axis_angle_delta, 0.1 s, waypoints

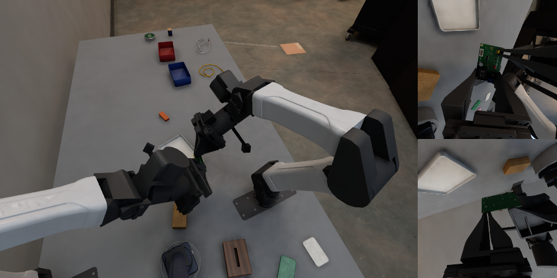R 219 -148 127, 5 84 -54, -98 14 13, 4. L 174 -125 119, 10 -71 -70, -2 -70 71, 44. Camera -93 -32 637, 54 -26 -80, -43 -90 0

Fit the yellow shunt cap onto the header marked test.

right position: 0.3 0.1 0.2; rotation: -0.02 -0.98 0.21 0.2; gripper: 0.0
left position: 0.3 0.1 0.1; rotation: -0.05 -0.69 0.72 0.2; gripper: 3.9
